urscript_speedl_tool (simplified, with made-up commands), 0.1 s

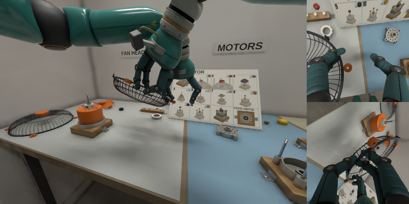R -25 47 294, -42 81 42, -55 -59 59, 1, tips 0 -10 144, 12 16 150, -12 -1 143. L 105 101 374, 20 93 31, 88 -3 -47, 68, tips 0 39 145, 12 -38 146, -12 -54 146. Base. Head 28 17. Camera 258, 0 29 96, 100 0 0

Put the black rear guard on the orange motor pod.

right: speedl(in_tool([0.000, 0.000, 0.000, 0.00, 0.00, 0.00]), a=5)
right: rq_move(255)
right: set_thumb([0.000, 0.000, 0.000])
right: set_index([0.000, 0.000, 0.000])
right: set_middle([0.000, 0.000, 0.000])
left: speedl(in_tool([0.000, 0.000, 0.000, 0.00, 0.00, 0.00]), a=5)
left: rq_move(153)
left: set_thumb([0.000, 0.000, 0.000])
left: set_index([0.000, 0.000, 0.000])
left: set_middle([0.000, 0.008, -0.010])
set_base([0.000, 0.000, 0.00])
set_head([0.00, 0.00])
